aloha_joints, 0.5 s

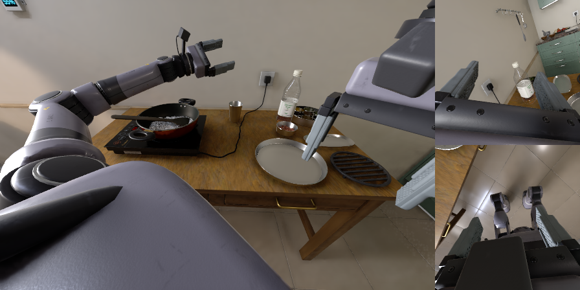R joints 125 2 -87 82 -55 98 -96, 339 42 1031, 0 0 -100, 0 -100 0, 94. L joints 58 91 -46 92 -3 19 -117, 538 488 1115, 92 -35 17, -21 -80 -56, 94. Torso joints 235. Camera 117 64 1173, 53 59 -61, 74 -67 0
[1.010, 1.593, -0.808, 1.613, -0.047, 0.335, -2.040, 1.00, 2.186, 0.027, -1.517, 1.433, -0.966, 1.707, -1.676, 1.00, 0.235]

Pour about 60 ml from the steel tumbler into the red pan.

[1.308, 1.287, -1.299, 1.472, 0.203, -0.289, -1.850, 1.00, 2.186, 0.027, -1.518, 1.434, -0.965, 1.707, -1.676, 1.00, 0.235]
